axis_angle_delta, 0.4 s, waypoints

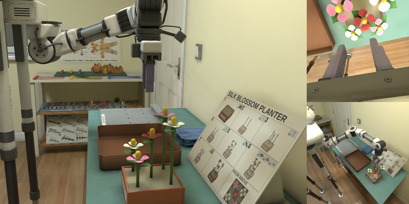R 571 -468 322, 0 0 -100, 1 -100 0, 41. Base. Camera 434 -1248 466, 19 95 -23, 98 -19 2

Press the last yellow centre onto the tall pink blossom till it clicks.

position: -4.2 -2.0 0.9; rotation: -1.00 0.00 0.00 0.5; gripper: 10.0
base: 0.0 0.0 0.0
